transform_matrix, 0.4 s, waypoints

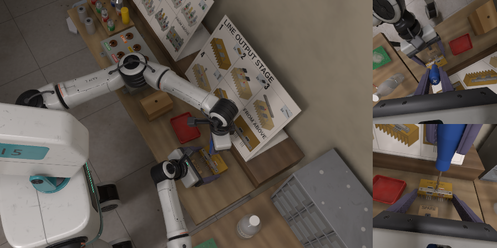R 534 22 28, 69 15 -71, 21 -98 0, 112. L 545 24 185, 0 0 -100, 17 99 0, 27. Base. Camera 258 -380 1415, 17 38 -91, 95 -32 4
right matrix: 0.692 0.213 0.690 0.534 0.149 -0.977 0.152 0.022 0.707 -0.002 -0.708 0.028; gripper: 0.112
left matrix: -0.985 0.171 0.000 0.545 0.171 0.985 0.002 0.024 0.000 0.002 -1.000 0.185; gripper: 0.027
base: 0.000 0.000 0.000

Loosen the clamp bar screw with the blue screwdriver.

right matrix: 0.691 0.213 0.691 0.534 0.149 -0.977 0.152 0.022 0.708 -0.002 -0.707 0.028; gripper: 0.102
left matrix: -0.941 -0.337 0.000 0.545 -0.337 0.941 0.002 0.024 -0.001 0.002 -1.000 0.180; gripper: 0.000
